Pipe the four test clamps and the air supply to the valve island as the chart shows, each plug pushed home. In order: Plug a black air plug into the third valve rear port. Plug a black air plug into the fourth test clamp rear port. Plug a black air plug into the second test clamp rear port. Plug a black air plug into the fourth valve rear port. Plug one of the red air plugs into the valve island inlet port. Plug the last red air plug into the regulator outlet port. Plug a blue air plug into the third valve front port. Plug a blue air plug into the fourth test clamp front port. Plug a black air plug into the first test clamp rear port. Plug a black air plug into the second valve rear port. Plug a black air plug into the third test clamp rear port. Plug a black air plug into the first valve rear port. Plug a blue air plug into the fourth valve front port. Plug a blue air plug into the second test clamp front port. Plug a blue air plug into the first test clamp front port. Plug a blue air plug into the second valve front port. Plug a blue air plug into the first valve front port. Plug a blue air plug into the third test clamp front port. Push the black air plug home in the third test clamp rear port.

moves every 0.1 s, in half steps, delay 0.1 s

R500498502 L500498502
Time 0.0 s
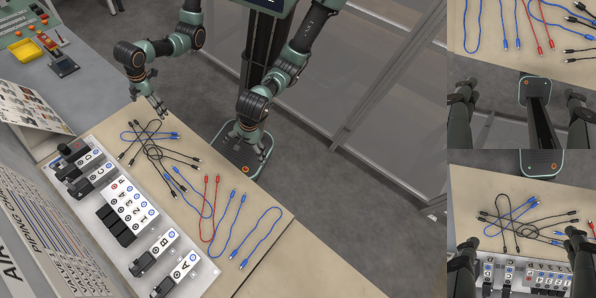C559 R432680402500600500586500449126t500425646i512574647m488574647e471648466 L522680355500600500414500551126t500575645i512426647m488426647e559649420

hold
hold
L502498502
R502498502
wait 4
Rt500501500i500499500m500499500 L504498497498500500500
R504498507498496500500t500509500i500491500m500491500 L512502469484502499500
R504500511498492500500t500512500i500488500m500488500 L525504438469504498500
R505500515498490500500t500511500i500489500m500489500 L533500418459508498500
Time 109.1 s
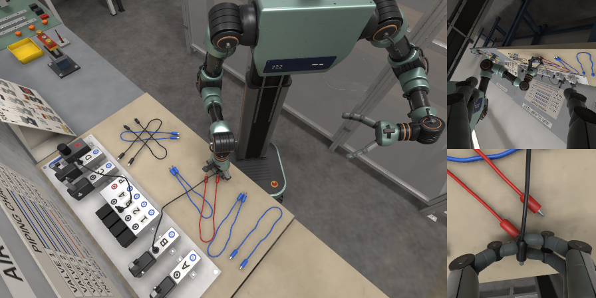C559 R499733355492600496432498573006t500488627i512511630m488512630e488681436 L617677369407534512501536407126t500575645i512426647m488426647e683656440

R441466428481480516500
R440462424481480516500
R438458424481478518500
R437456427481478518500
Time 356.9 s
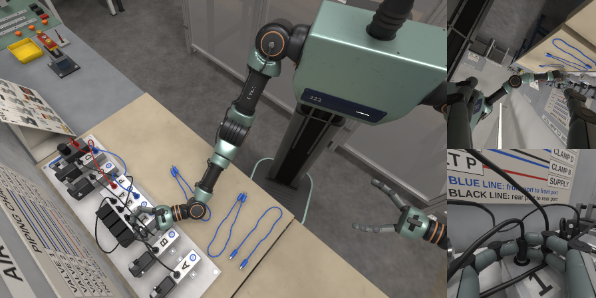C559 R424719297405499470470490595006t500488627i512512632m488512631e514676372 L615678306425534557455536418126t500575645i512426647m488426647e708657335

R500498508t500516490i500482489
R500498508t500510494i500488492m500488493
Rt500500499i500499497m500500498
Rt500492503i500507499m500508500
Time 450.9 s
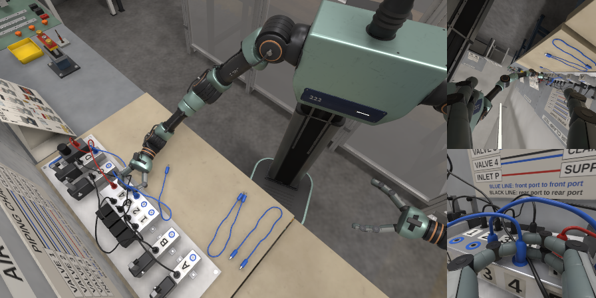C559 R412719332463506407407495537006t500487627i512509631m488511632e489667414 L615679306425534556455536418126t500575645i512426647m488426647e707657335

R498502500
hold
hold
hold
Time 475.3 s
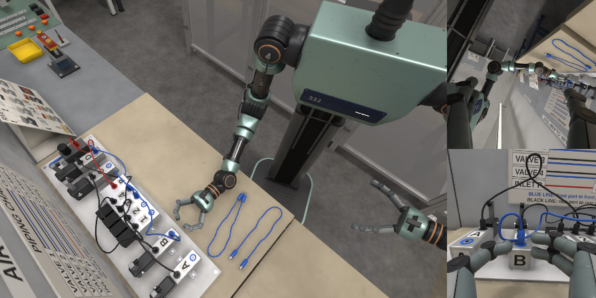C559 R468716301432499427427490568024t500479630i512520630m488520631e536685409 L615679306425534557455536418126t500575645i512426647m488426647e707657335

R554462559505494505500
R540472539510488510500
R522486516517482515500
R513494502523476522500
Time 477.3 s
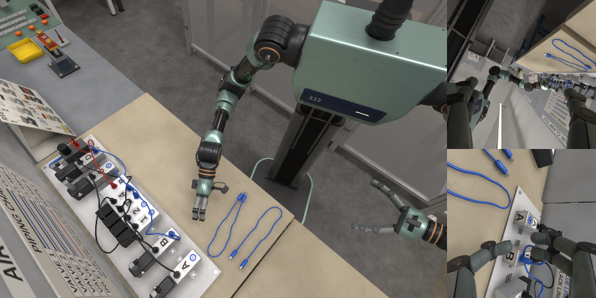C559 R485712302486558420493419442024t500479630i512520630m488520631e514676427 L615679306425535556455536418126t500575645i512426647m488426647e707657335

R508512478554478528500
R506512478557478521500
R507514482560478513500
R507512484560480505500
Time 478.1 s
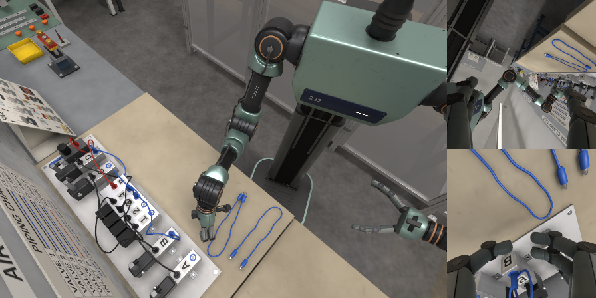C559 R488718295490597479531483406024t500479630i512520630m488520631e523681381 L615679305425534557455536418126t500575645i512426647m488426647e707657335

R502502498527492495500
hold
hold
hold
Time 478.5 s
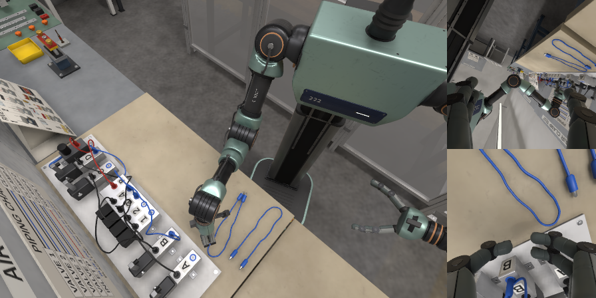C559 R488719295494600495535498406024t500479630i512520630m488520631e522677369 L615679305425534557455536418126t500575645i512426647m488426647e708656335

hold
hold
hold
R496500501
hold
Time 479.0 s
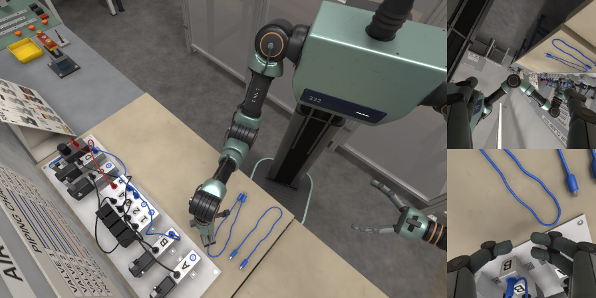C559 R488719295494600495535497406024t500479630i512520630m488520631e522677370 L615679306425534557455536418126t500575645i512426647m488426647e708657336

R498498502
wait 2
R500496502 L500496502
R500486502e500486498 L500486502e498490500
R500470502e498470498 L498470502e496474501
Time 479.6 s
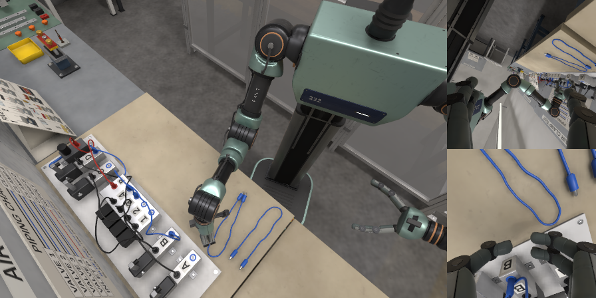C559 R488719295494600495535497406024t500479630i512520630m488520631e522677369 L615679305425534557455536418126t500575645i512426647m488426647e708656335

R498454502e498456498 L499454504e498460498
R499446504e497454496 L499446504e503452495
R499446504e497454496 L501446504e503450495
R500452502e499454496 L500450502e500454498
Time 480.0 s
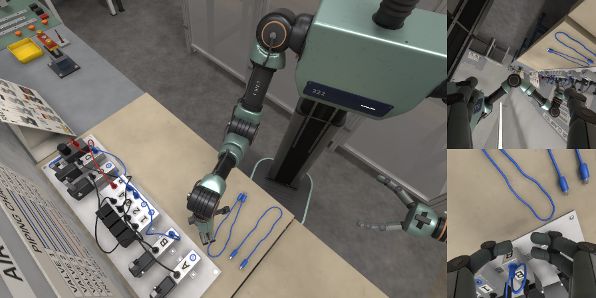C559 R488709295494600495535497406024t500479630i512520630m488520631e522670369 L615669306425535557455536418126t500575645i512426647m488426647e708648335

R500456500e499454496 L500456502e498460500
R500462500e500456498 L500462502e493466504
R498478502e500466500 L500478502e489480506
hold
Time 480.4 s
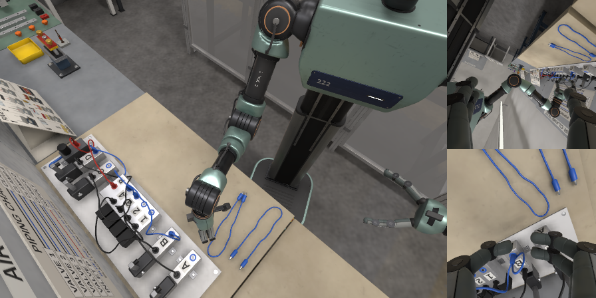C559 R488700295494600495535497406024t500479630i512520630m488520631e522660369 L615661305425534557455536418126t500575645i512426647m488426647e708639335

hold
hold
R500496502
hold
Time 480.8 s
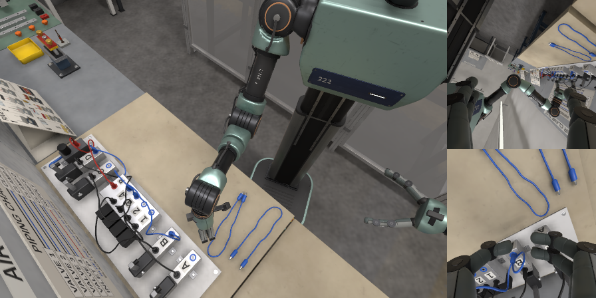C559 R488700295494600495535497406024t500479630i512520630m488520631e522659370 L615660305425534556455536418126t500575645i512426647m488426647e707638336

B499499504
B495495515
B490490530
B485484544
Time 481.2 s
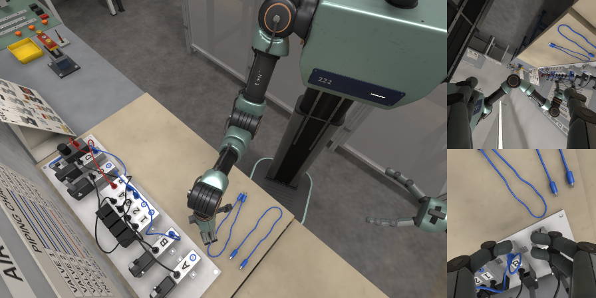C559 R490700293494600495538498407024t500479630i512520630m488520631e522659369 L617661307423534554457537417126t500575645i512426647m488426647e708638338

B481480556
B479477565
B477474572
B476473575
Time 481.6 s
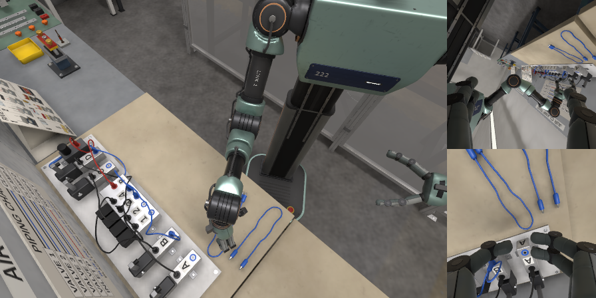C559 R503700287495600494553497415024t500479630i512520630m488520631e522659367 L626660322415535541472536411126t500575645i512426647m488426647e711638365

L496498501 B477474573
B478475571
B479477566
B483481553
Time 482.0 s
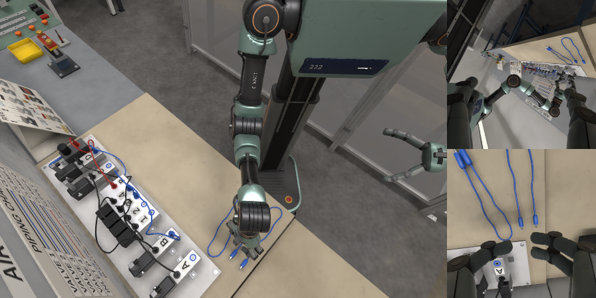C559 R521700281496600493570497428024t500479630i512520630m488520631e522659364 L633660342409534522492536407126t500575645i512426647m488426647e707638403

B486485542
B491490529
B496496513
hold
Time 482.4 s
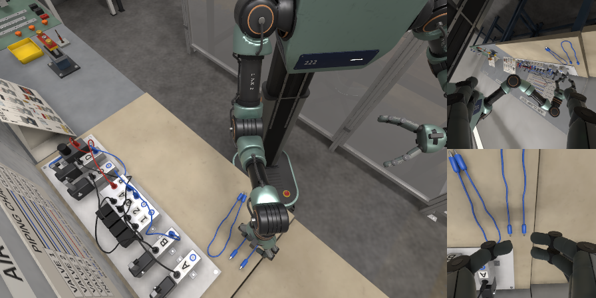C559 R530700280497600492577497436024t500479630i512520630m488520631e523658362 L635660353407535511502536407126t500575645i512426647m488426647e701638424

hold
hold
hold
hold
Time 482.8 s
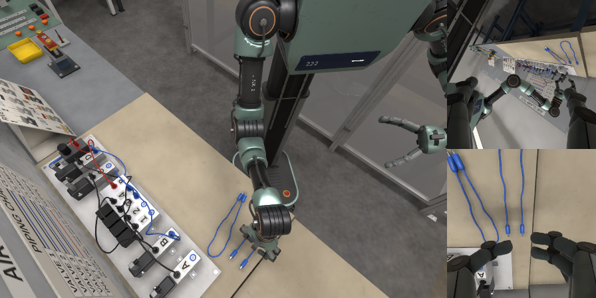C559 R531700279497600493577497436024t500479630i512520630m488520631e523659362 L636660352407534512502536407126t500575645i512426647m488426647e701638425

hold
hold
hold
hold
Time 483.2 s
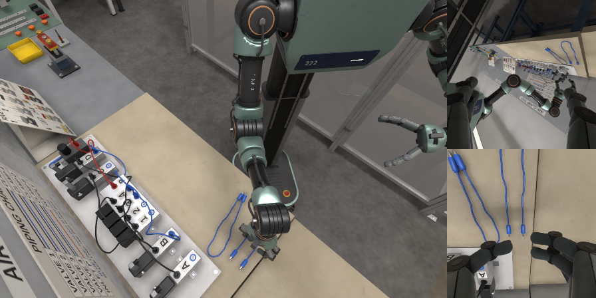C559 R531700280497600492577497436024t500479630i512520630m488520631e523659362 L636660353407535512502536407126t500575645i512426647m488426647e701638425

hold
R485510497
R470526494500500502500
R457544490
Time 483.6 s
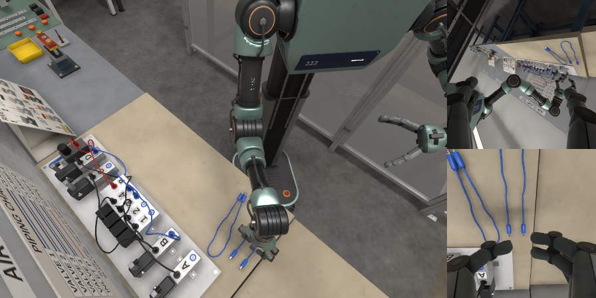C559 R529702279497600493577498436024t500479630i512520630m488520631e522658361 L636660353407534512502536407126t500575645i512426647m488426647e701638425

R451558489498498502500
R451570489498498500500
R454576493
R460568496500502498500
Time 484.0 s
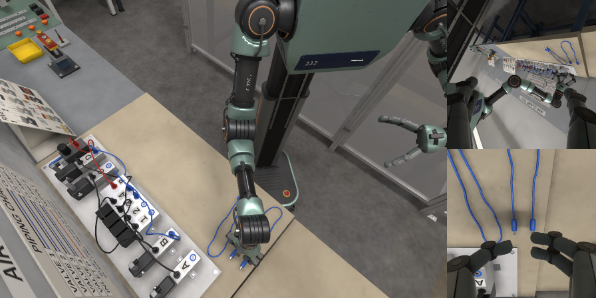C559 R519715277496600493578498437024t500479630i512520630m488520631e516658361 L636660353407535512502536407126t500575645i512426647m488426647e701638425

R469554498499502496500
R482530500
R493510504
hold
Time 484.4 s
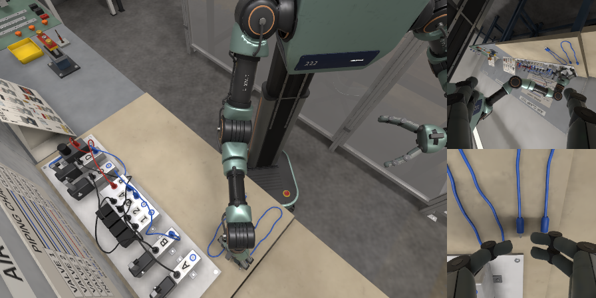C559 R514725276498600493577497436024t500479630i512520630m488520631e513657359 L635660353407535512502536407126t500575645i512426647m488426647e701638425

hold
R500498502
hold
hold
R500498502
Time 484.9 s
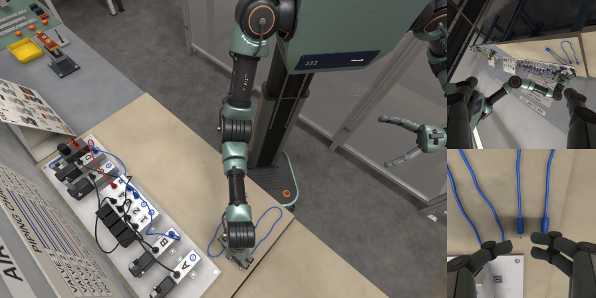C559 R514725276498600493577497436024t500479630i512520630m488520631e513657360 L636660353407534512502536407126t500575645i512426647m488426647e701638425

hold
R500498502
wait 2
R504516507499500496500
R507534513497502494500
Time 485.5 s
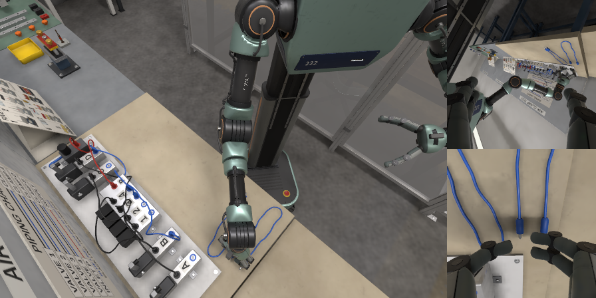C559 R515725276498600492577497436024t500479630i512520630m488520631e513657360 L636660353407534512502536407126t500575645i512426647m488426647e701638425

R507544515495502495500
R506542511495502495500
R502538508
R499528504
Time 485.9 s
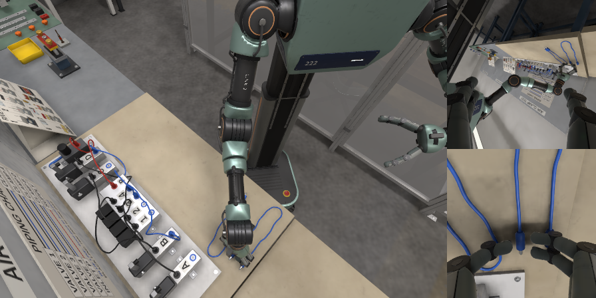C559 R516734278502599490576492435024t500479630i512520630m488520631e513658362 L636660353407534512502536407126t500575645i512426647m488426647e701638425

R498518500
R498514502
R498508502
hold
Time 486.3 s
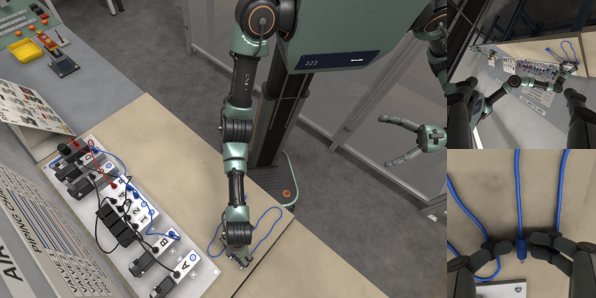C559 R516738278501599490576492435023t500479629i512520630m488520631e514658361 L636660353407534512502536407126t500575645i512426647m488426647e701638425

Rt500504500i500495500m500495500
R500506502
Rt500504500m500495500
Rt500504500i500495500m500495500
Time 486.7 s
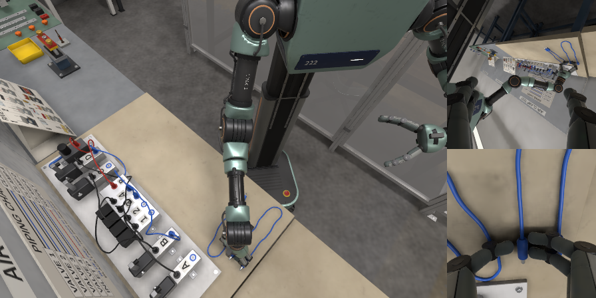C559 R516738279501599490576493435018t500481629i512516630m488516631e514657361 L636660353407534512502536407126t500575645i512426647m488426647e701638425

Ri500495500m500495500
Rt500504500m500495500
Ri500495500m500495500
Rt500500501i500499500m500499500
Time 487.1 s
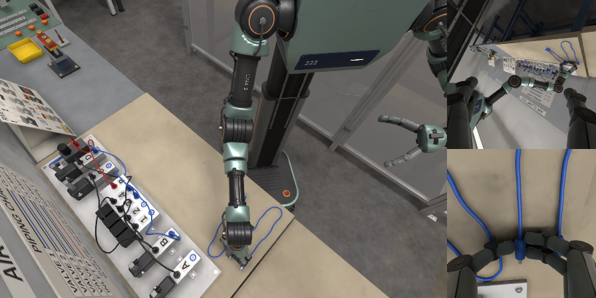C559 R516738278501600490576493435011t500483629i512512630m488511631e514657360 L636660353407534512502536407126t500575645i512426647m488426647e701638425

Rt500507497i500494497m500494497
Rt500515492i500488493m500488493
Rt500519488i500485491m500484490
Rt500518489i500485491
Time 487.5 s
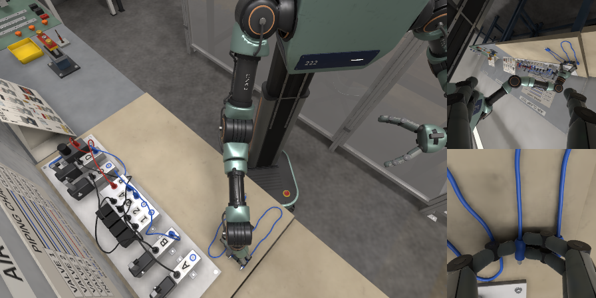C559 R516738278501599490576493435007t500485628i512510630m488510630e514657360 L636660353407534512502536407126t500575645i512426647m488426647e701638425

Rt500518489
hold
Rm500484490
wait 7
R498490502496502499500
